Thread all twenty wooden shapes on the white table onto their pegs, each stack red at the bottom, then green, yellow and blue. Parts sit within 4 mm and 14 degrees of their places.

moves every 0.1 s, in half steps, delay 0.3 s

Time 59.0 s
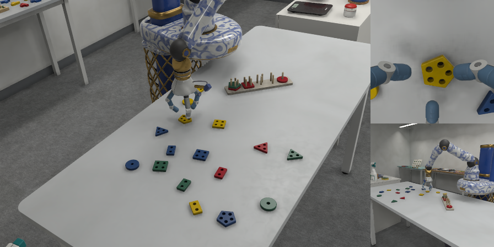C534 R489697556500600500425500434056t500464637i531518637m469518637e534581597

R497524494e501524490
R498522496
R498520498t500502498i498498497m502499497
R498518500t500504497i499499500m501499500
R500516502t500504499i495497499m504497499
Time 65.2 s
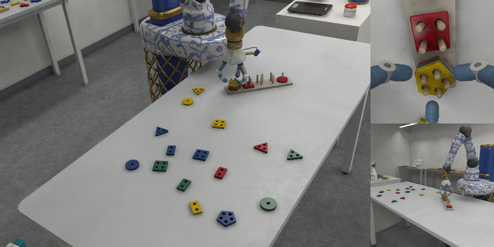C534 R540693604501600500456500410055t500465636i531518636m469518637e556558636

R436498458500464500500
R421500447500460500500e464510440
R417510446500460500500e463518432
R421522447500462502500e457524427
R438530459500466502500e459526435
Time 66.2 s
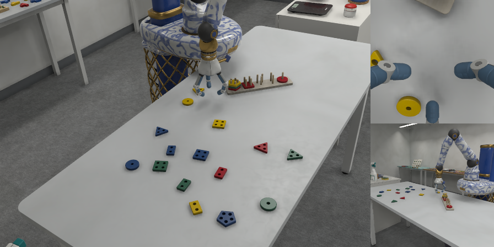C534 R513695586500600501508501400058t500464638i533519639m468519639e539561615

hold
B501497500
B504491500
B508482500
B512473500
B515464500
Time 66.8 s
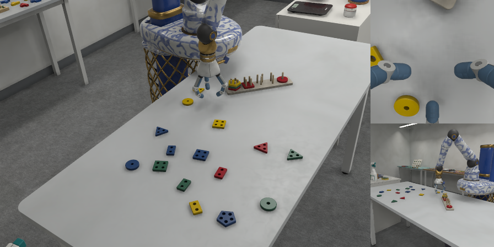C534 R512696586500600500509500400058t500464638i533519639m468519639e538562614

B518457500
B521451500
B523446499
B525441499
R500500500 B526438500
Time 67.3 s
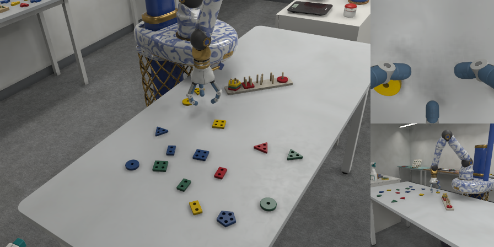C534 R505696571500600500509500400058t500464638i533519639m468519639e531562599

B527435500
B528435500
B528435499
B527437499
B525440500
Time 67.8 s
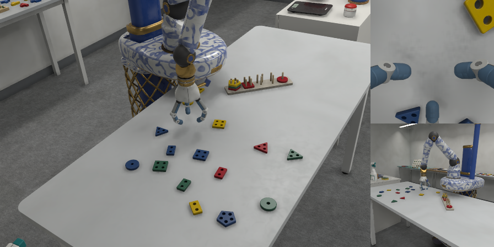C534 R492696543500600500509500400058t500464638i533519639m468519639e516562568

B523444500
B522448500
B519455499
B516462500
B513470500
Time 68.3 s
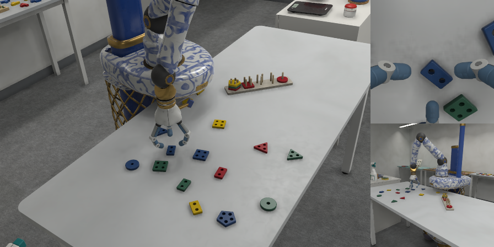C534 R474696508500600500509500400058t500464638i533519639m468519639e500562536

B510478500
B505487500
hold
hold
hold
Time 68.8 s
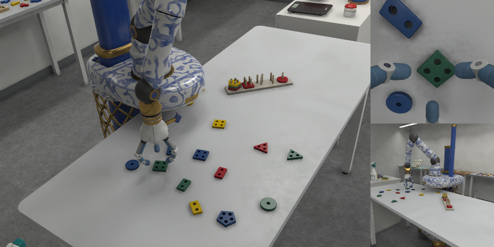C534 R465696489500600501509501400058t500464638i533519639m468519639e491562518

hold
hold
hold
R504508499
R508516499
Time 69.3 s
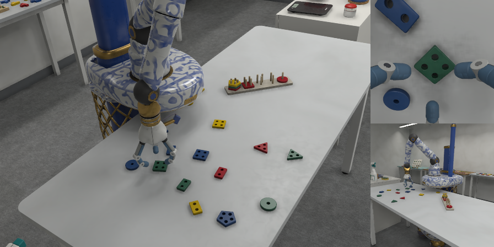C534 R464696488500600500509500400058t500464638i533519639m468519639e490562517

R508522499
R506524499
R500524500
R500520500t500501499i497498497m502498497
R500520500t500505494i495497494m504497494
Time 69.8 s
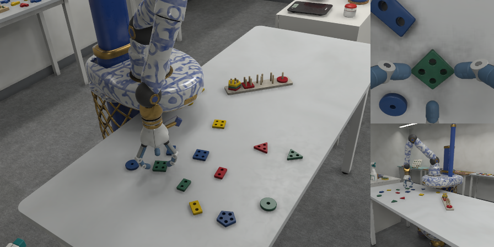C534 R466699488500600500509500400058t500464638i533519639m468519639e491564515

R500520500m504497494
R500512500t500502499i499499501m501499501
Rt500503501i495498501m505497501
Rt500507500i491495500m509495499
Rt500508498i489494497m511494497
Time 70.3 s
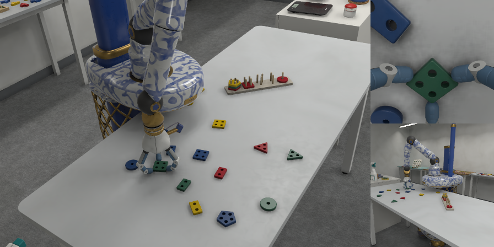C534 R466705488500600500509500400050t500467634i529516634m471516634e489567510

Rt500508497i489494496m511494495
Rt500508496
R500496500
R500478500
R506452503
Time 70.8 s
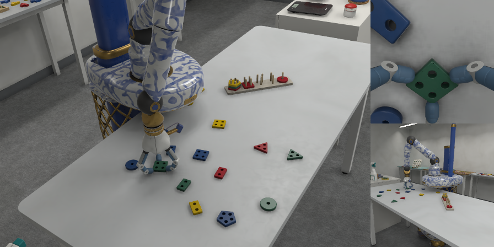C534 R466705488500600500509500400047t500469634i527515634m472516634e488567510

R520426512
R542428527500498500500
R564452542500496500500e540462578
R579478554500496502500
R588492561500494502500
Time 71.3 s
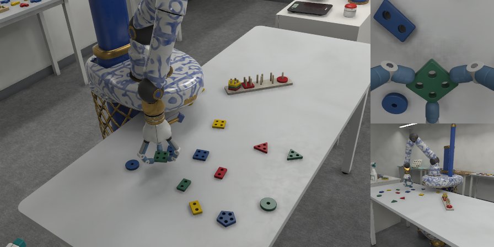C534 R469693490500600500509500400047t500469634i527515635m473516634e491561518

R589498567502494500500
R585500570502492500500
R583500570500492500500
R582500572500492498500
R578500577500490498500e523494570
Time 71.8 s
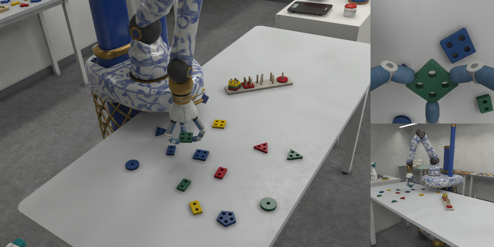C534 R490689506500600500514500401047t500469634i527515635m473516634e501553538

R576498579502490498500
R577498581502490500500
R573498582500492500500
R569500584500492498500t500507497i489495495m511493495
R567500586500492498500
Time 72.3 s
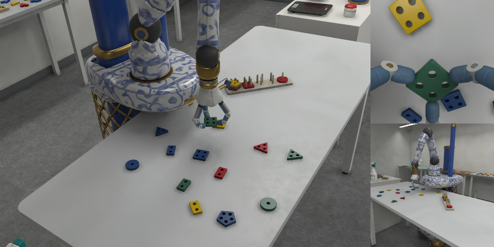C534 R512689527500600500522500402047t500469634i527515635m473516634e508551556

R564498589502490498500
R562498591502490500500e500510583
R558500593502492500500e498512583
R556500596500492498500
R554498596500492498500
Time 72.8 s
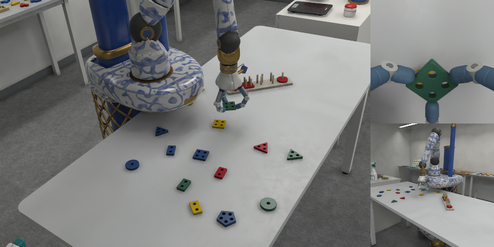C534 R529689550500600500530500405047t500469634i527515634m472516634e511552577

R551498598502490498500
R547500601502492500500
R543500601502494500500
R541500600500494498500e482522565
R536500594e481522559
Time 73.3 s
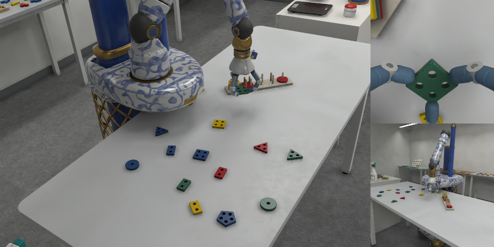C534 R543689577500600500538500407047t500469634i527515634m472516634e509556598

R528500579502496500500e485520544
R519498554
R510500529
R503504512
R500506500
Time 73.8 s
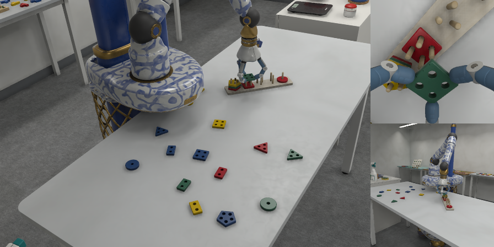C534 R552689601499600500542500409047t500469634i527515634m472516634e504562614

R500504498
hold
hold
hold
R500500502t500506498i489496495
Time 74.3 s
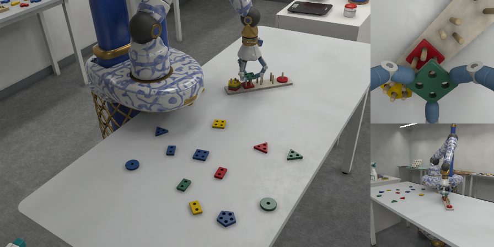C534 R553689603500600500541501409047t500469634i527515634m472516634e504563616

R499500506
R498498512
R496498517
R498500514
R499500508
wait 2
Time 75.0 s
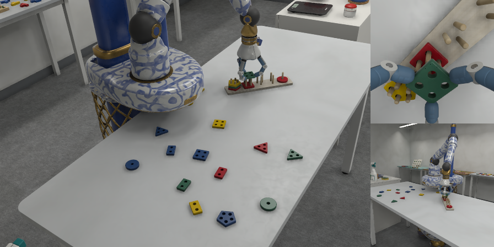C534 R552689606500600501542501409047t500469634i527516634m472515634e503564617

hold
R500502500
R500506502500498500500
R500510502500496500500
R500512500
R500512498
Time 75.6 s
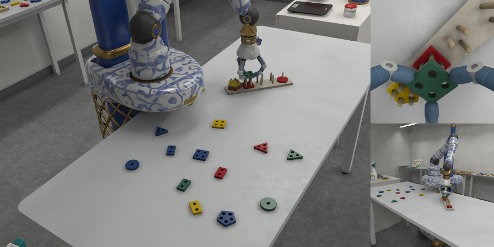C534 R552690607500600501542501409047t500469634i527516634m472515634e503564617

R500510498
R500510500
R500510500
R498512500
R498512500
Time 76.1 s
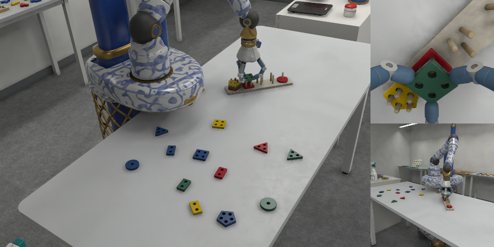C534 R552693607500600500543501410047t500468634i527516634m472515634e505565617

R500508500
hold
hold
hold
Rt500504499i495497498m506497498
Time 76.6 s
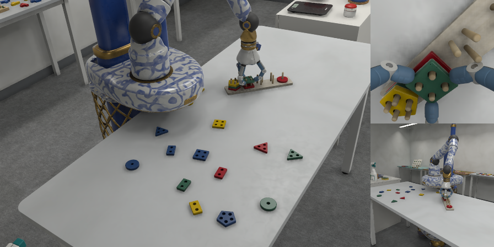C534 R552696607500600500543501410047t500468634i527516634m472515634e506567618

Rt500500501i499500500m501500500
Rt500499500i501500501m499500501
Rt500499501i501501502m499501502
Rt500498503i501501503m499501503
Ri501501503
Rm500500502
Rt500499500i501500500m499500500
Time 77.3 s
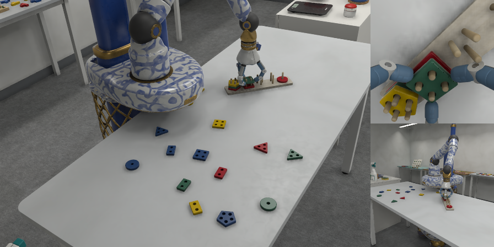C534 R552696607500600501543501410051t500467635i529517636m470517636e507567618

R500490500i501501500m499501500
R500474500
R500464498t500504496i498498495m503499495
R499466494t500505495m504498495
R499476478i497498496m504498496
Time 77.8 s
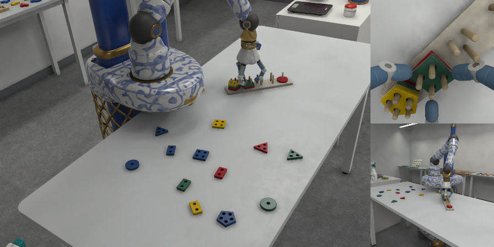C534 R552694607500600501543501410054t500465638i530518638m469517638e506567617

R498488454t500501498i497498498m504498498
R499496428500502500500i497499499
R498500407t500501500e527492458
R497500396500502500500t500502500
R497500394500504500500t500499501
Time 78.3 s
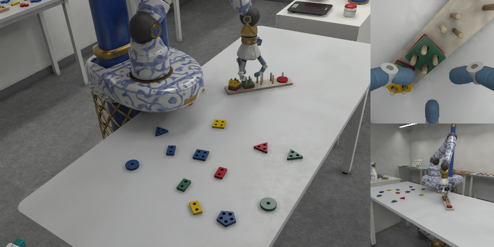C534 R552688600500600501543501410044t500469632i526515633m474515633e504562614

R496500392t500501500i496498499m504498499
R496500392498504500500t500502500i500499500m501500500
R497500394498504500500
R499500393498504500500
R498500391500504500500e529512444
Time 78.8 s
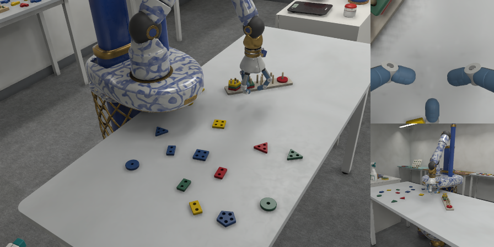C534 R552688575500600501541501409041t500470633i524514632m476514632e512559599

R498500391500506500500m499500500e527514444
R499500393
R499500393498504500500
R497500394
R497502394500502500500
